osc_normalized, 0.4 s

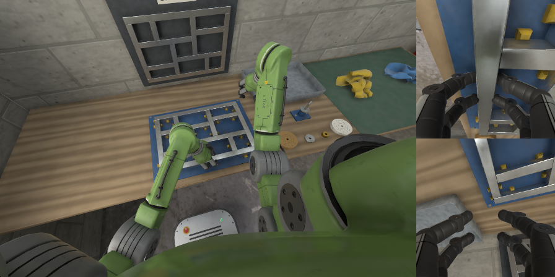R 586 -335 180, 44 -13 -89, 27 96 0, 35, tips 18 -25 146, 18 26 146, -18 25 146, -18 -25 146. L 381 -102 24, 0 -39 -92, 100 1 0, 19, tips 18 18 145, 18 -17 145, -18 -17 146, -18 18 146. Base. Camera 125 -19 663, 49 -13 -86, -25 -97 0

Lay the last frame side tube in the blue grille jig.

[0.000, 0.000, 0.000, 0.000, 0.000, 0.000, 0.46, 0.000, 0.000, 0.000, 0.000, 0.000, 0.000, 0.000, 0.000, 0.000, 0.000, 0.000, 0.000, 0.000, 0.000, -0.012, 0.000, 0.000, 0.000, 0.66, 0.000, 0.123, 0.053, 0.000, -0.173, 0.079, 0.000, -0.186, 0.091, 0.000, 0.184, 0.087, 0.000, 0.000, 0.000]
